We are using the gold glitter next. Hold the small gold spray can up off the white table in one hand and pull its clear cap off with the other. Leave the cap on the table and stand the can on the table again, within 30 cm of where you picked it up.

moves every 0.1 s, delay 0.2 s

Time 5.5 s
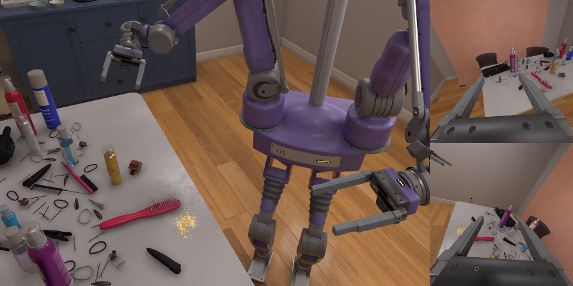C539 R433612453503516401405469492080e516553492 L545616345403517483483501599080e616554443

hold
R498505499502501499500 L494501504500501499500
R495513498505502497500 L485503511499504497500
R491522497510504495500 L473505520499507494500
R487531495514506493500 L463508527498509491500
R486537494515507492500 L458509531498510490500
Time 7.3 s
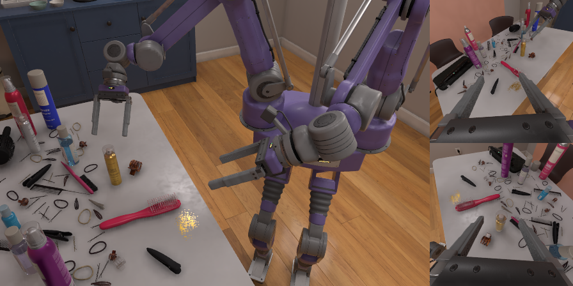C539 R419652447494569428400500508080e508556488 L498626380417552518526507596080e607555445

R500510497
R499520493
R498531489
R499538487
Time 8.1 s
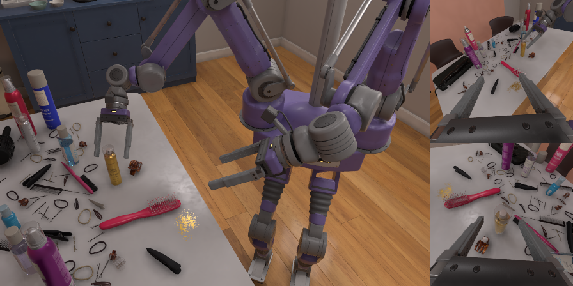C539 R419671440494569428400500508080e496562486 L498626380417552518526507596080e607555445

R499518494500500500460
R500507497500500500460
R501502500500500500460
R500501500500500500460
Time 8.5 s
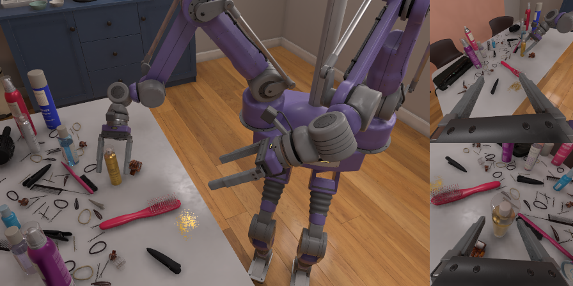C539 R418682436494569428400500508066e487568483 L498626379417552518526507596080e607555445

R500500500500500500460
R500500500500500500466
hold
hold
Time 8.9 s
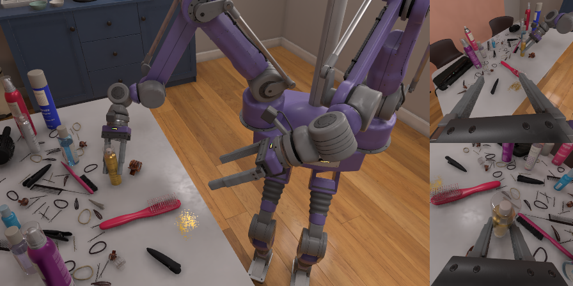C539 R419682436494569428400500508033e487569483 L498626379417552518526507596080e607555445

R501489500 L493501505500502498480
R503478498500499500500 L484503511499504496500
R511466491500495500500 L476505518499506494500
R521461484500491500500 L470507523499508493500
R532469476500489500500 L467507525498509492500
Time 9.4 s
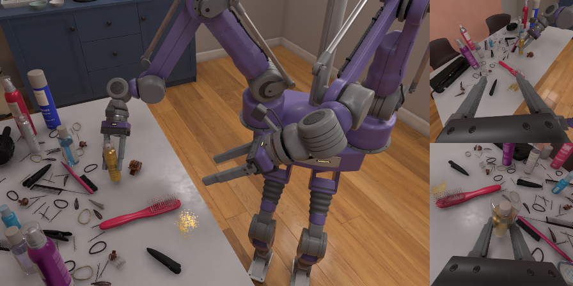C539 R420676436495569428400500506033e490566484 L494627383420556521530507595061e606555444

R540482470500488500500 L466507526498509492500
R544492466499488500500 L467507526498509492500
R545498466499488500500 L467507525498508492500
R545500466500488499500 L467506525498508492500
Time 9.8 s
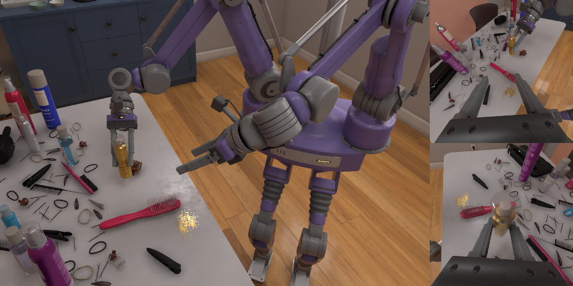C539 R434665425507570428401500490033e504559482 L480630393430565530543505590060e598558441

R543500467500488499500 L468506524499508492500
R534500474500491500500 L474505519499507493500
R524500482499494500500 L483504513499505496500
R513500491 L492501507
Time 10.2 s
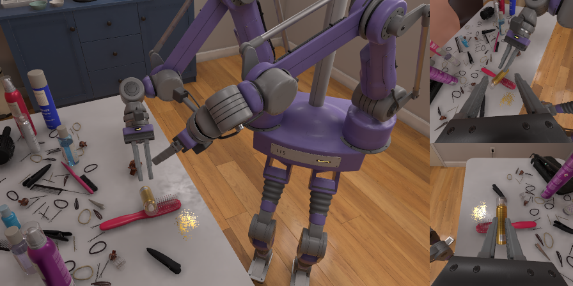C539 R453665411519569431404500473008e510557479 L466633404443574536554501584060e587564439

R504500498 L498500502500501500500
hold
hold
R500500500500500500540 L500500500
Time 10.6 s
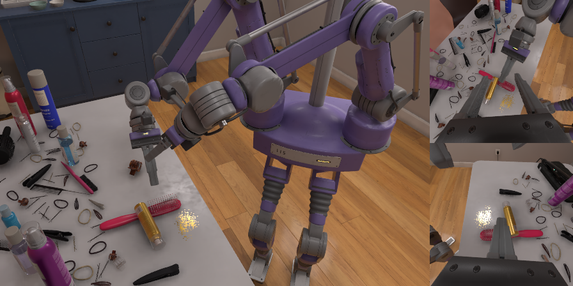C539 R457665407522569431405500470000e512556478 L463633406446575537557500582060e583566438

R500500500500500500540
R500500500500500500540
R500500500500500500540
R500500500500500500540
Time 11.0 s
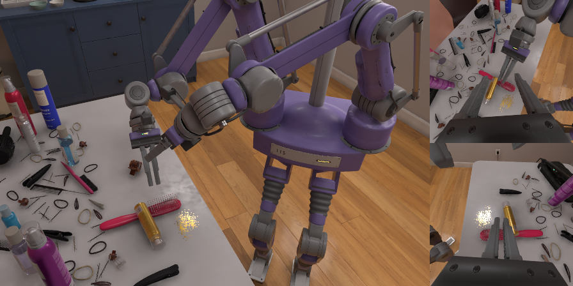C539 R457665407522569431405500470014e512556478 L463633406446575537557500582060e583566438

R500500500500500500540
R500500500500500500529
hold
hold
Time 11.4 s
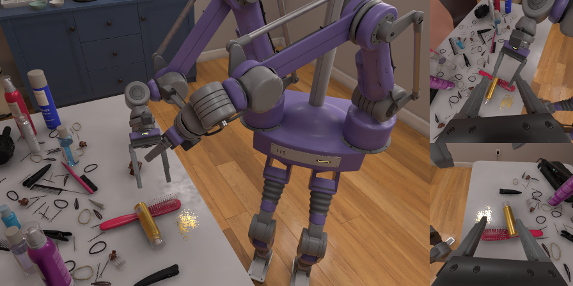C539 R457665407522569431405500470072e512556478 L463633406446575537557500582060e583566438

hold
R501501498504499500484 L508502497
R501501496508497500500 L518503493
R502501493512495500500 L529505488
R502502491515494500500 L535506484
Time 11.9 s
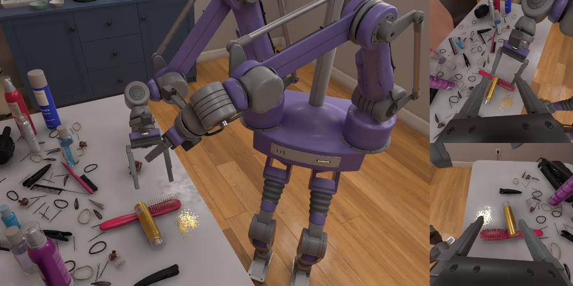C539 R457665407522570432405500469079e513556478 L464634406446575537557500582060e583566438

R502503490517493501500 L538507483
R501503490518493501500 L539507484
R500504491517494502500 L539507484
R501504491517494503500 L539507484
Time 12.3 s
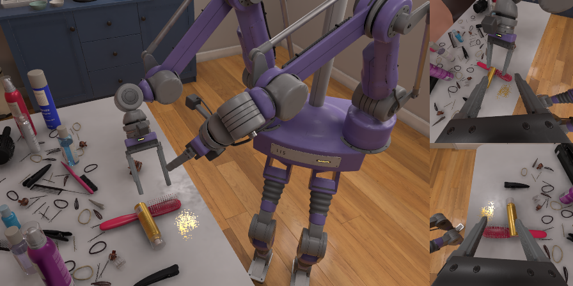C539 R458666404527583451408507462063e513557476 L478636400445575537557500582060e591562439

R501504491517494505500 L539507483
R500504491517495506500 L538507484
R499505491516495507500 L530506488
R499506491516495507500 L520504491
